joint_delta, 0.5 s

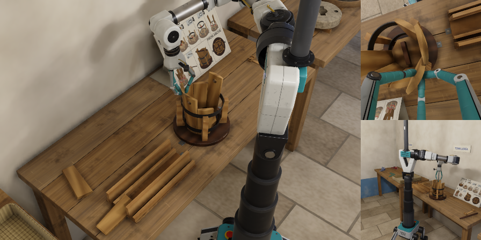R joints 70 71 -85 113 -97 89 -152, 358 -305 212, -16 -3 -99, 95 26 -16, 8, tips 0 -16 199, 6 4 197, -5 5 197. Torso joints 524. Base. Camera 122 1075 1459, 12 -69 -71, -99 -17 0

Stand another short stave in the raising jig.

R496499497500496493502499t499524491i498487497m506483494 B500500500
